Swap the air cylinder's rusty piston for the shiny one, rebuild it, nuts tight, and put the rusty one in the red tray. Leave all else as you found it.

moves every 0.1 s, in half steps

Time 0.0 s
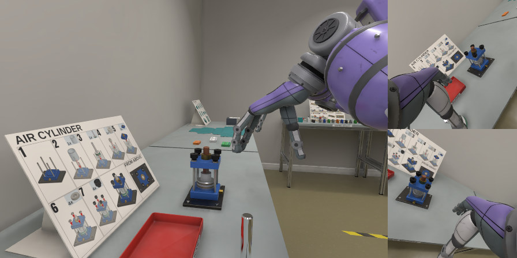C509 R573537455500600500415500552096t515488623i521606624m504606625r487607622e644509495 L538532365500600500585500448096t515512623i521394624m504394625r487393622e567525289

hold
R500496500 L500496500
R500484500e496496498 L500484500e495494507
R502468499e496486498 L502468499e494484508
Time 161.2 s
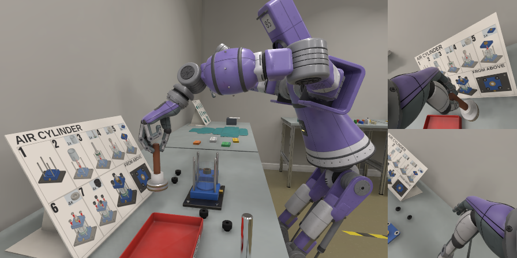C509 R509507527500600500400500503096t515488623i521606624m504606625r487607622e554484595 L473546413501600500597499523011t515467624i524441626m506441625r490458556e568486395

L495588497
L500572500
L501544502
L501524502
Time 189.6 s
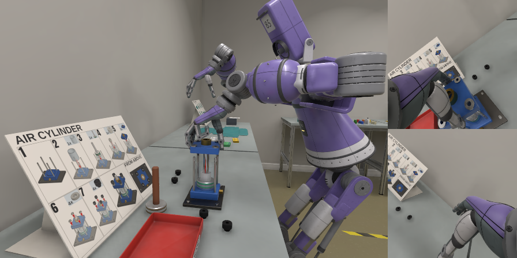C509 R509507527500600500400500503096t515488623i521606624m504606625r487607622e554485595 L510547436500600500598500480084t514503625i524404626m506404625r490458556e591494382

L500508500
L500508500
L500506500
L500506500
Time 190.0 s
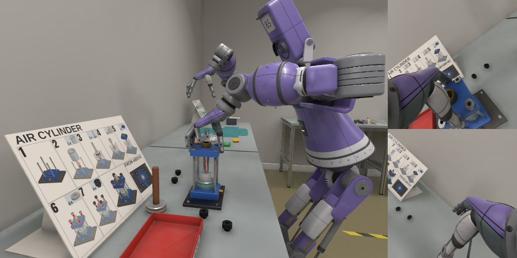C509 R509507527500600500400500503096t515488623i521606624m504606625r487607622e554485595 L510550436500600500598500480084t514503625i524404626m506404625r490458556e591495382

L502508499
L502508499
L500508500
L500508500
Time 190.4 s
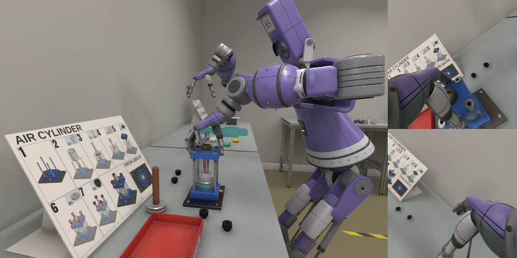C509 R509507527500600500400500503096t515488623i521606624m504606625r487607622e554485595 L510551436500600500598500480084t514503625i524404626m506404625r490458556e591495382

L500508500
L500508500
L500508500
L500508500
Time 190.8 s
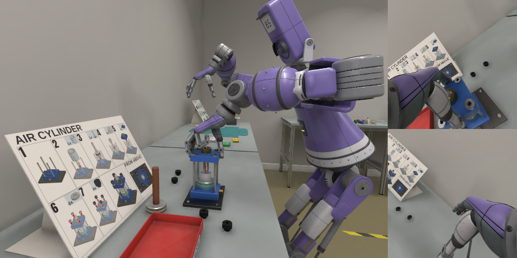C509 R509507527500600500400500503096t515488623i521606624m504606625r487607622e554485595 L510554436500600500598500480084t514503625i524404626m506404625r490458556e591496382

L502508499
L500510500t503463499r500499499
L500508500
L500506500
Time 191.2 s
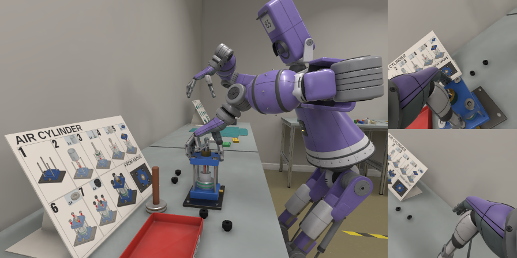C509 R509507527500600500400500503096t515488623i521606624m504606625r487607622e554485595 L510557436500600500598500480084t515503625i524404626m506404625r490457555e590497382

L500508500
L500508500
L500508500
L500508500
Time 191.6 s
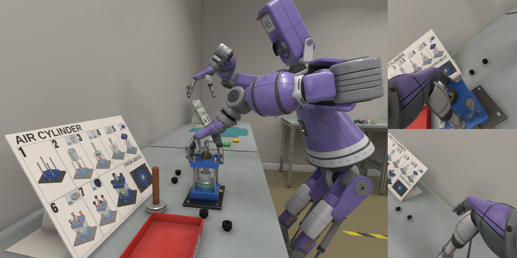C509 R509507527500600500400500503096t515488623i521606624m504606625r487607622e554485595 L510559436500600500598500480084t515503625i524404626m506404625r490457555e590497382

L501506502
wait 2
L500498500
hold
Lt501463499
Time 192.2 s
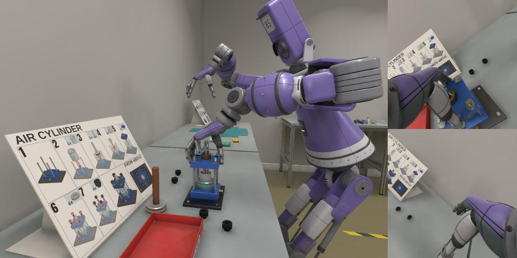C509 R509507528500600500400500503096t515488623i521606624m504606625r487607622e554485595 L510559436500600500598500480084t515503625i524404626m506404625r490457555e590497382

hold
L500498500
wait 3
L500502500500498500500t500474501i500512501m500513500
L500506500t500493501i500503500m500504500
L500506500500502500500t500501500i500499500m500499500
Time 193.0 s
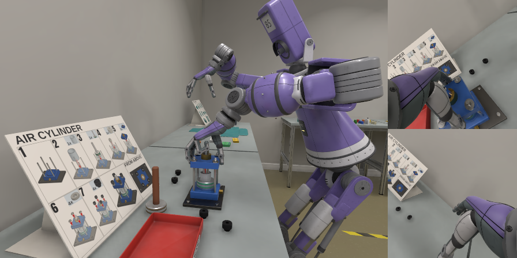C509 R509507528500600500400500503096t515488623i521606624m504606625r487607622e554484595 L510559436500600500598500481087t514505624i524403625m507403625r490457555e590497382

L500504500500504500500t501501500i500499500m500499500
L502504499500500500500t500501500i500498500m500498500
L502500499500496500500t500501500i500498500m500498500
L500492500t500505499i500494499m500493500r500501502
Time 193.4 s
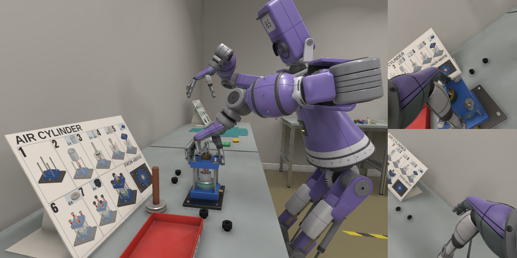C509 R509507528500600500400500503096t515488623i521606624m504606625r487607622e554485595 L510560436500600500598500481092t515507624i524399625m507400625r490457555e590497382

L500482500500502500500t500505499i500494499m500492500r500502506
L500472500m500495500r500502508
L500462500r500502506
L500448500r500501504
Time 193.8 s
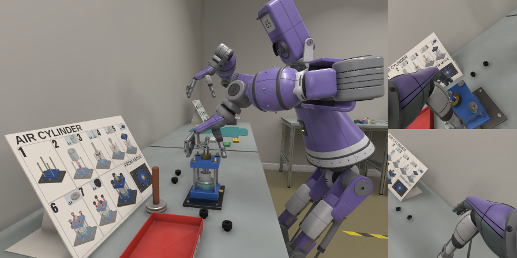C509 R509507527500600500400500503096t515488623i521606624m504606625r487607622e554485595 L510552436500600500598500480096t515512623i524394624m507394625r490460564e591496382

L500440500r500500503
L500452500r500500502
L500470500
L500486500
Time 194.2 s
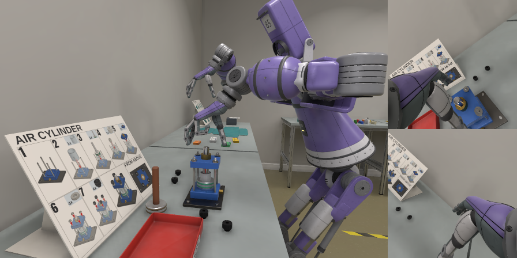C509 R509507528500600500400500503096t515488623i521606624m504606625r487607622e554485595 L511543436500600500598500480096t515512623i524394624m507394625r490460566e591494382

hold
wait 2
Li499500500m500501500
Li497500500m499515500
Li494500500m498547485
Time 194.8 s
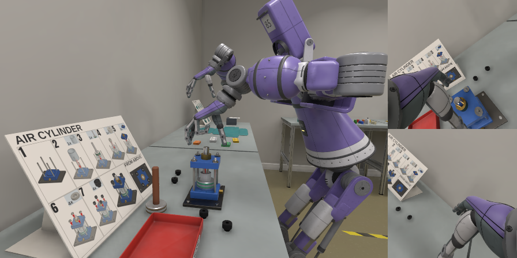C509 R509507528500600500400500503096t515488623i521606624m504606625r487607622e554485595 L511543436500600500598500480096t515512623i523394624m506399625r490460566e591494382

Li493500500m499554465
Li494500500m501539454
Lm501515467
Li499500500
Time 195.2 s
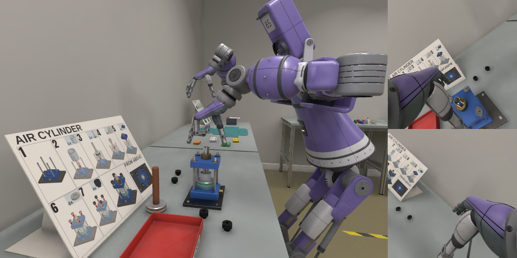C509 R509507528500600500400500503096t515488623i521606624m504606625r487607622e554485595 L510543436500600500598500480072t515512623i515395624m506456579r490460566e591494382

Lm500501495
hold
hold
L498502486t500490501i500505501
L496506469500502500500t500484502i500510502
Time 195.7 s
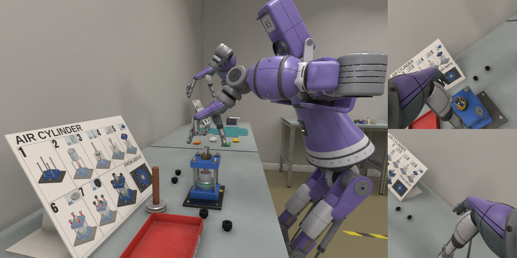C509 R509507528500600500400500503096t515488623i521606624m504606625r487607622e554485595 L510543435500600500598500480068t515509624i515396624m506457574r490460566e592495381

L495512443t500485501i500512501
L494518420500504500500t500488500i500513500
L492528409500504500500t500490500i500511500
L490540407500506500500t500487500i500512500
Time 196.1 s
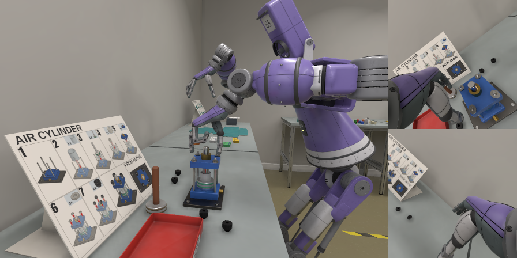C509 R509507528500600500400500503096t515488623i521606624m504606625r487607622e554485595 L509547422500600500597500478044t515492625i515411625m506457574r490460566e599496380

L491556417500506500500t500488500i500512500
L493572429500504500500t500491500i500512500
L496582453500504500500t500498499i500504499
L497582476498504501500t501487497i501514497m500500498r500500498
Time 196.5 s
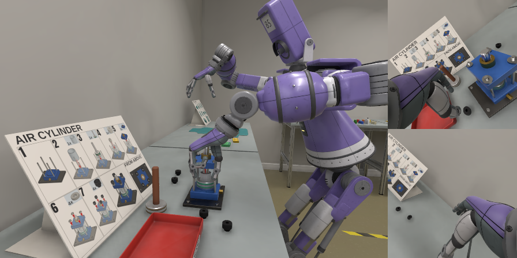C509 R509507527500600500400500503096t515488623i521606624m504606625r487607622e554485595 L508563404501600500596499473023t515479624i515426625m506457574r490460566e601499379

L498564489498504501500t500499500i500502500m501500500r500500501
L499540496t501492499i501510499m500500499r500500499
L500518500t499505501i499496501m500500501r500500501
L503506500t500504501
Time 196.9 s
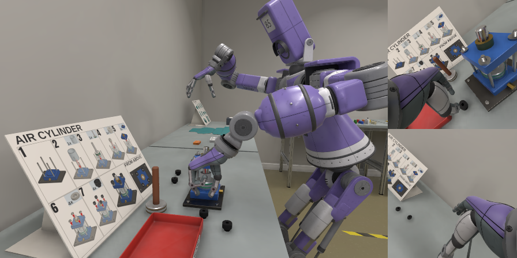C509 R509507528500600500400500503096t515488623i521606624m504606625r487607622e554485595 L507573402500600500596500472013t516473624i516434624m506457573r490460565e598500380

hold
L500500500
hold
hold
hold
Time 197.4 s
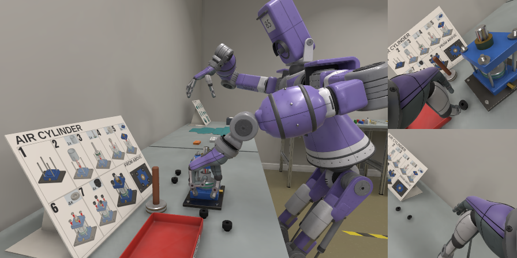C509 R509507528500600500400500503096t515488623i521606624m504606625r487607622e554485595 L507573402500600500596500472020t515478625i515429625m506457574r490460566e599500380

L500514500
L498530501
L498546501
L500552500
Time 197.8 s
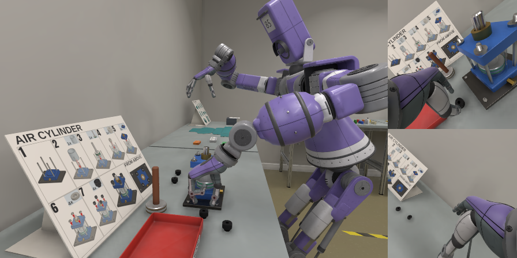C509 R509507528500600500400500503096t515488623i521606624m504606625r487607622e554485595 L507579403500600500596500472020t515478625i515429625m506457574r490460566e597501380

L500548500
L500534500
L500518500
hold
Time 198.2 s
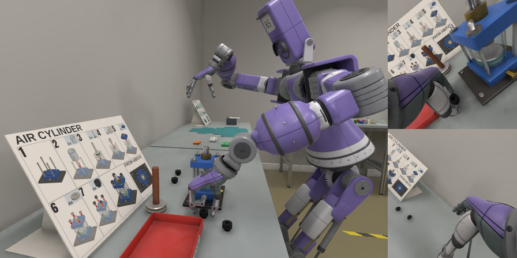C509 R509507528500600500400500503096t515488623i521606624m504606625r487607622e554485595 L507587403500600500596500472020t515478625i515429625m506457574r490460566e594503381

L500500500
hold
Lt500496500i500502501
Lt500493500i500507501
Li501511500
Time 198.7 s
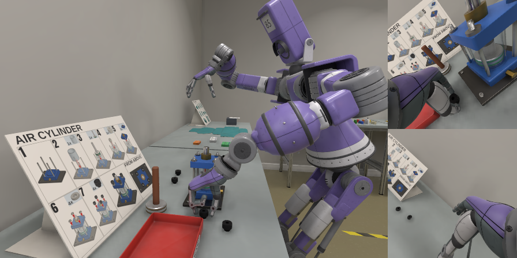C509 R509507528500600500400500503096t515488623i521606624m504606625r487607622e554485595 L507586403500600500596500472013t515473625i515433626m506457574r490460566e594504381

Lt500494500i500508500
Lt500498500i500503500
Lt500495498i500505498
Lt500491497i501510496m500500497r500500497
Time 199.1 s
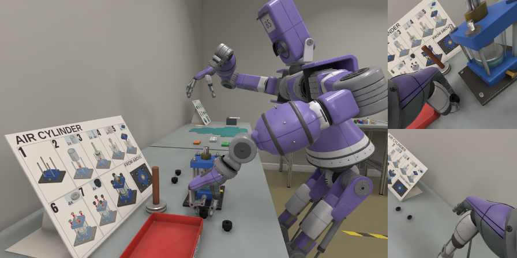C509 R509507528500600500400500503096t515488623i521606624m504606625r487607622e554485595 L507586403500600500596500472010t515472625i515437626m506457574r490460566e594503381

Lt501488497i502513496
Lt501488497i502511497m500500497r500500497
Lm500500497r500500497
Lm500500497r500500497
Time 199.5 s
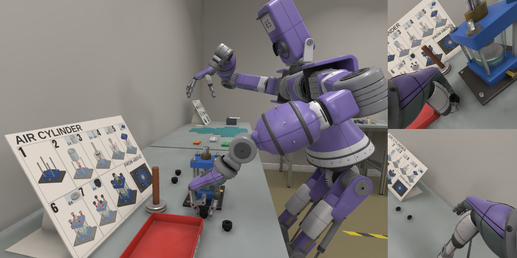C509 R509507528500600500400500503096t515488623i521606624m504606625r487607622e554485595 L507586403500600500596500472009t515471624i516438626m506456570r490460561e594503381

Lm500500497r500500497
hold
L500498500m500500497r500499497
L500484500500496500500
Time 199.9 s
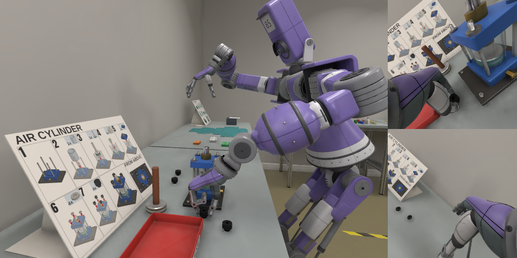C509 R509507528500600500400500503096t515488623i521606624m504606625r487607622e554485595 L507586403500600500596500472009t515471624i516438626m506456567r490459559e594503381

L500466500500488500500m500500497r500499498
L503440503502470499500
L504416507502452499500t502488497m500499498r500499499
L505400514500438500500
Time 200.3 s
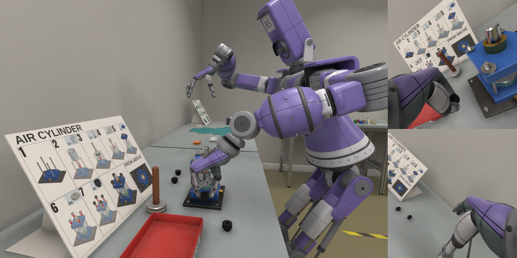C509 R509507527500600500400500503096t515488623i521606624m504606625r487607622e554485595 L508574403501600501600500493009t515471624i516438626m506456564r490458557e599501380

L507398526499432498500
L512402540500426500500
L518414556500424500500
L523428575499426498500e425484521
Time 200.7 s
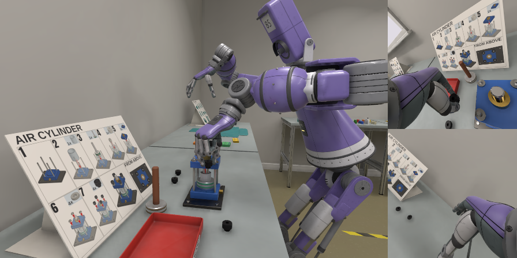C509 R509507527500600500400500503096t515488623i521606624m504606625r487607622e554485595 L510553412499600501589500546010t515471624i516438626m506455563r490458556e596498380

L528442590500430497500e400478537
L532456597500434497500e389478550
L533472599499436496500e386480561
L532492591499432496500e387472575
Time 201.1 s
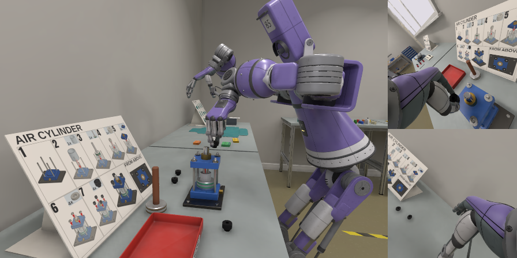C509 R509507528500600500400500503096t515488623i521606624m504606625r487607622e554485595 L517542434498600501550500587010t515471624i516438626m506455563r490458556e574494390

L526510578499434496500e403464580
L517524549499448496500e434468564
L507530520499468496500e467484535
L504522505500484497500e486494515
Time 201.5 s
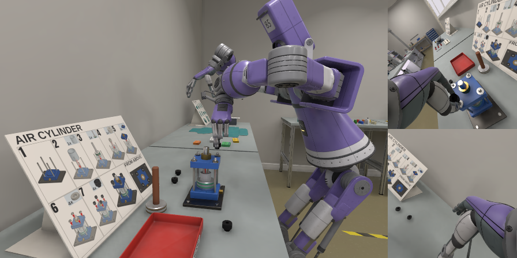C509 R509507528500600500400500503096t515488623i521606624m504606625r487607622e554484595 L520547443499600500518500598010t515471624i516438626m506455563r490458556e559488402

hold
hold
hold
hold
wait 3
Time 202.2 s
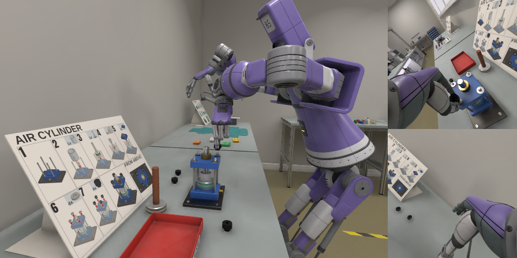C509 R509507527500600500400500503096t515488623i521606624m504606625r487607622e554485595 L521547443500600500517500599010t515471624i516438626m506455563r490458556e559488403

L500502497e500492503
L499506496e501488502
L499506498e500488503
L500508500e498492504
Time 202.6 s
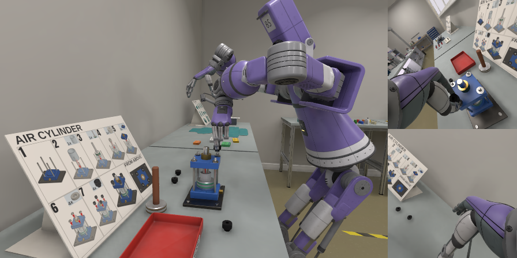C509 R509507527500600500400500503096t515488623i521606624m504606625r487607622e554484595 L520548442500600500517500598010t515471624i516438626m506455563r490458556e559486403

L500510500e497496505
L500508500e498492504
L500508500e498488504
L500508500e498492504
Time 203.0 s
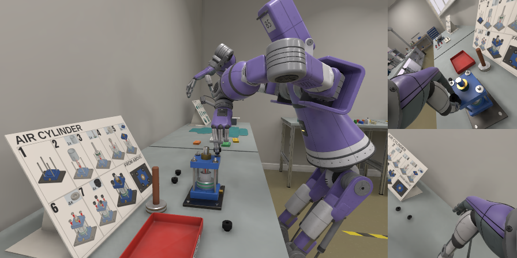C509 R509507528500600500400500503096t515488623i521606624m504606625r487607622e554485595 L520551442500600500517500598010t515471624i516438626m506455563r490458556e559484404

L500508500
L500506500
L500504500
L500500500
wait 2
R500498500
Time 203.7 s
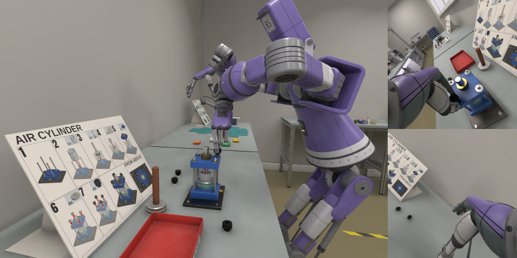C509 R509507527500600500400500503096t515488623i521606624m504606625r487607622e554485595 L521551442500600500517500598009t515471624i516438626m506455563r490458556e559484404

hold
hold
L500500500500522500500
L500500500500548500500
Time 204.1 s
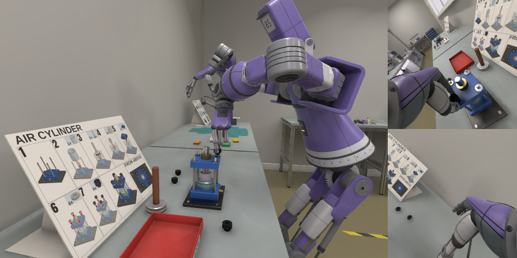C509 R509507528500600500400500503096t515488623i521606624m504606625r487607622e554484595 L521551442500600500524500597010t516471624i516438626m506455563r490458556e559484403

L500502500500576500500
L500502500500598500500e568504441
L500500500500606500500
L500502500501608502500
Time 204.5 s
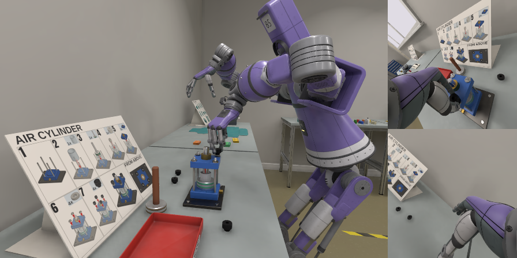C509 R509507527500600500400500503096t515488623i521606624m504606625r487607622e554484595 L520551442501600500580500560009t516471624i516438626m506455563r490458556e573485391

L500502500501608502500e605532437
L502500499501606502500
L502502499502598499500
L502502499502590499500
